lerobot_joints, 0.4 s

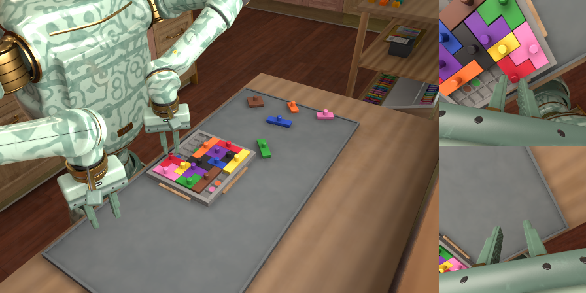R joints 107 67 -96 121 -122 106 41, 434 -302 917, 0 0 -100, -35 -94 0, 34. L joints 120 3 -116 115 118 -71 78, 354 -17 864, -1 0 -100, -73 -68 0, 18. Torso joints 248. Base. Camera 929 -578 1491, -47 63 -62, 82 57 -3
{"right_j1.pos": 107.1, "right_j2.pos": 67.0, "right_j3.pos": -96.3, "right_j4.pos": 121.1, "right_j5.pos": -122.4, "right_j6.pos": 106.2, "right_j7.pos": 40.9, "right_grip.pos": 31, "left_j1.pos": 120.3, "left_j2.pos": 3.0, "left_j3.pos": -116.3, "left_j4.pos": 114.9, "left_j5.pos": 117.7, "left_j6.pos": -70.6, "left_j7.pos": 77.9, "left_grip.pos": 17, "t1.pos": 247.9, "forward.pos": 0.0, "left.pos": 0.0, "turn_left.pos": 0.0}

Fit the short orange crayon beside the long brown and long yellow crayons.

{"right_j1.pos": 107.1, "right_j2.pos": 67.0, "right_j3.pos": -96.3, "right_j4.pos": 121.2, "right_j5.pos": -122.5, "right_j6.pos": 106.2, "right_j7.pos": 40.9, "right_grip.pos": 31, "left_j1.pos": 122.3, "left_j2.pos": 18.0, "left_j3.pos": -118.1, "left_j4.pos": 121.3, "left_j5.pos": 117.9, "left_j6.pos": -72.9, "left_j7.pos": 68.0, "left_grip.pos": 31, "t1.pos": 247.9, "forward.pos": 0.0, "left.pos": -0.1, "turn_left.pos": 0.0}
